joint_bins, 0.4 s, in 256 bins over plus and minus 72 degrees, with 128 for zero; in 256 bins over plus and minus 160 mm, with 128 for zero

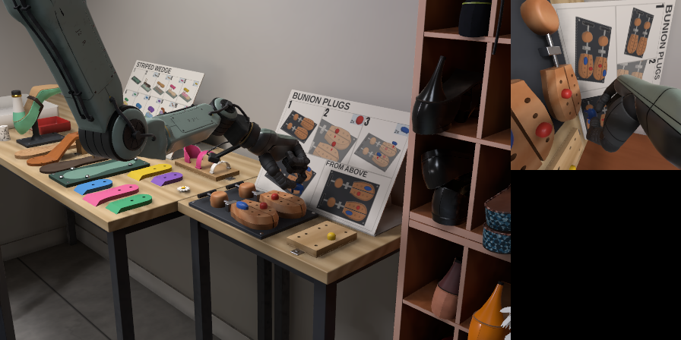R joints -8 18 71 -48 -56 5, 707 -68 90, 4 -70 -71, 100 6 0, 4, tips 22 38 129, 24 69 131, 8 54 76, -14 52 67. Torso joints 773. Camera -414 -841 597, 73 60 -32, 63 -78 -1

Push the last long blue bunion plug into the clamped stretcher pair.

123 145 100 117 116 155 0 128 128 128 128 128 128 128 128 128 128 128 128 128
